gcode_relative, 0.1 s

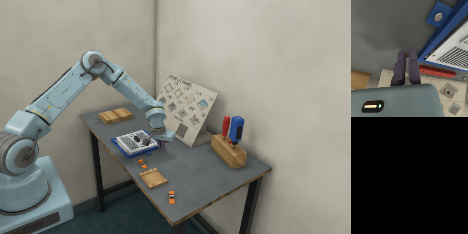R 644 63 833, 18 1 -98, -52 85 -8, 7. Base. Camera 71 -796 1481, 55 72 -43, 81 -59 4

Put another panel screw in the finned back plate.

G91 G1 X-0.5 Y1.5 Z3.2 A-3.0 B0.5 C2.4 S0.0
